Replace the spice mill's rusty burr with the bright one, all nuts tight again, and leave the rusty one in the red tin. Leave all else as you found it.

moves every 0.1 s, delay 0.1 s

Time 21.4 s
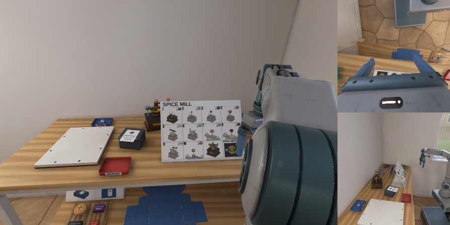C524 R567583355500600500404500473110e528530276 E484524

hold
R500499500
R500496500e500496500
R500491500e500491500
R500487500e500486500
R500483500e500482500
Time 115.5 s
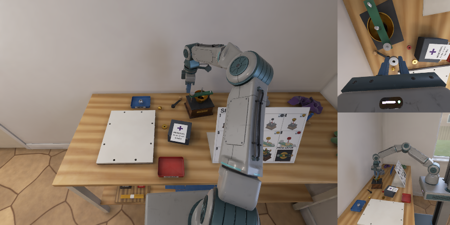C549 R521656424500600500485500401024e553568345 E497549

R444537484499553500500e460506508
R449544486499553501500e461513510
R458553488500554501500e462520512
R467557491500553500500
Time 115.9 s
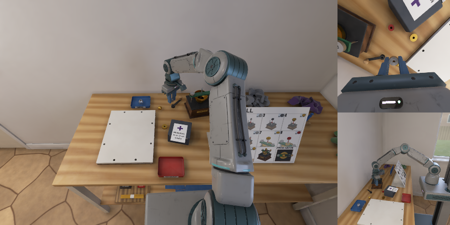C549 R499671417500600500422500437024e536570349 E497549

R478557494500548500500
R488550497500540500500
R496531499501525500500
hold
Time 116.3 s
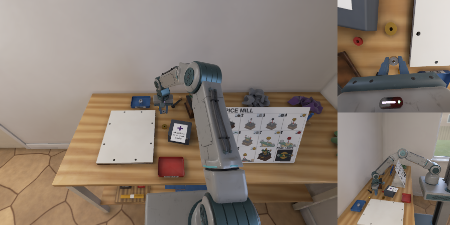C549 R489694414500600499400500499024e523580353 E497549

hold
hold
R500500500
R500504500
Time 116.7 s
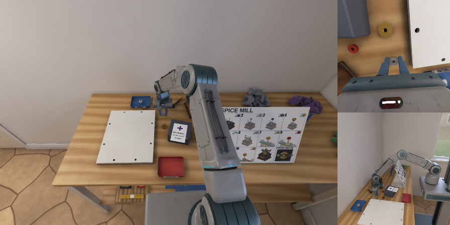C549 R488696414500600500400500508024e521582353 E497549

R500510500
R501514500
R500512500
R500506500
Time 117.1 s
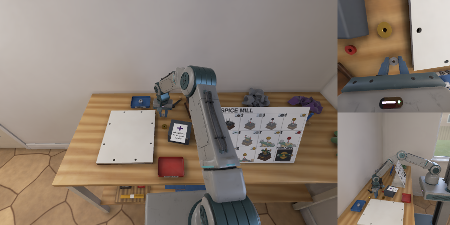C549 R489700414500600500400500508024e521584354 E497549

hold
hold
hold
R500500500500500500519
hold
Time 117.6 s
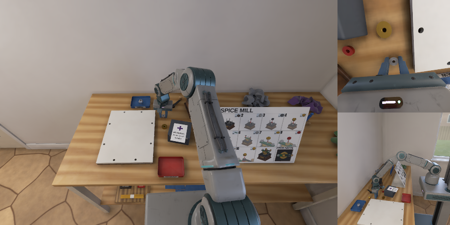C549 R488701414500600500400500508024e521585355 E497549

hold
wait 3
R500491499
R501481500500504500500
R503466501500522500500
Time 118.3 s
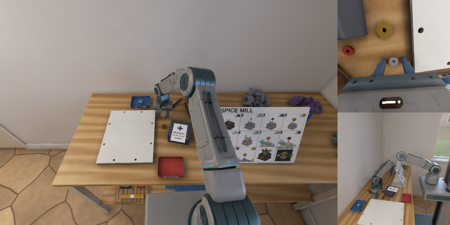C549 R488700414500600500400500508043e521584354 E497549

R506457501499541500500
R511452503500552500500
R517454505500554500500e501471485
R524457508500554501500
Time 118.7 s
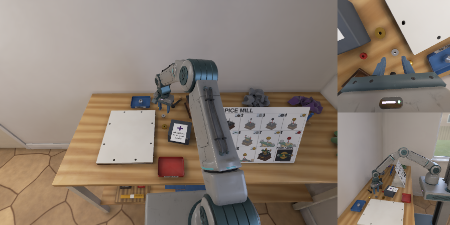C549 R491685415500600500415500552043e520573349 E497549

R529461509499555501500
R534465510499555500500
R536469512499554500500
R540473514499554500500
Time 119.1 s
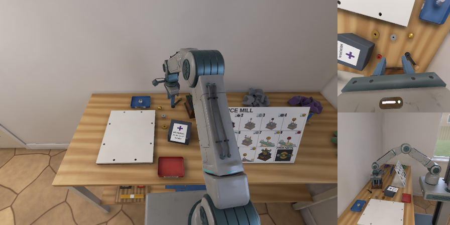C549 R502668418500600500475500597043e521564345 E497549

R542476514499554500500
R543478514500555500500
R543481514500554500500
R540490513500551500500
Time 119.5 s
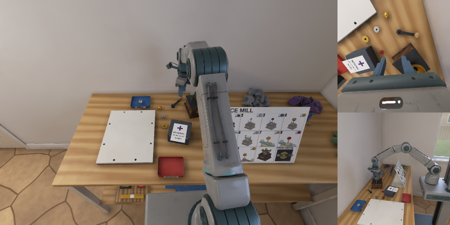C549 R518658424500600500549501587043e523562344 E497549

R535500512499544500500
R521504507500528499500
R509502503500511499500
hold
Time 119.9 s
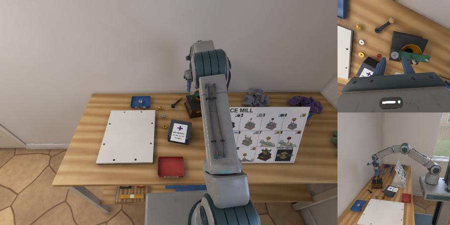C549 R532656428500600500590501544043e526566346 E497549

hold
hold
R499513501
R499525501e503510506
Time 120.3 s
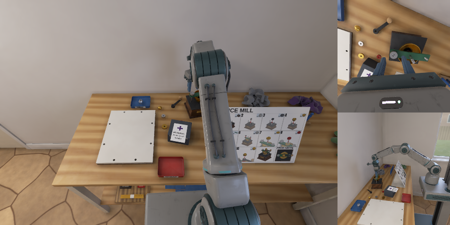C549 R532656429500600500590500543043e525566346 E497549

R499527501
R501517500
R500508499
hold
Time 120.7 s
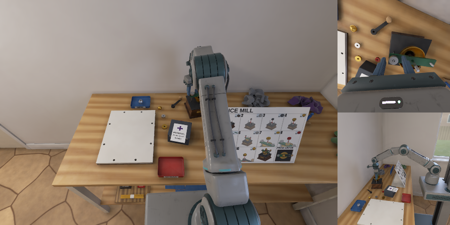C549 R532665429500600500590500543043e526570348 E497549

hold
hold
R500499500500500500460
R500500500500500500460
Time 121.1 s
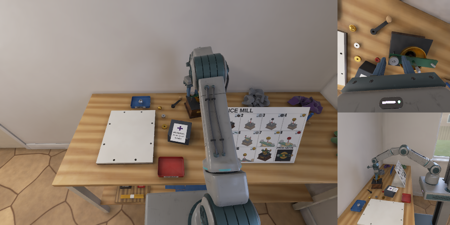C549 R532666429500600500590500543043e526570349 E497549

R500500500500500500475
hold
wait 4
R500500500501475500500
R500500500501450500500
